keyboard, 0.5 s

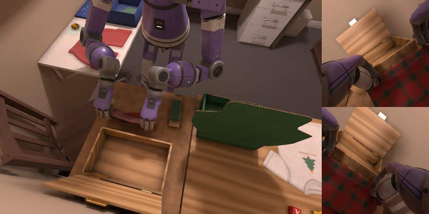R -213 665 315, -5 98 -21, -23 -22 -95, 0, tips 18 40 123, 21 56 125, 3 48 126, -12 47 122. L -41 664 277, -6 98 -21, 23 22 95, 0, tips 16 -49 121, 21 -62 125, 4 -61 124, -12 -58 122. Base. Camera 1527, 3 88 48, 100 -3 0

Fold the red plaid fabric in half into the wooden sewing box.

R> d26 r109 s15 k1 l2 L> d25 r109 s17 k1 l1
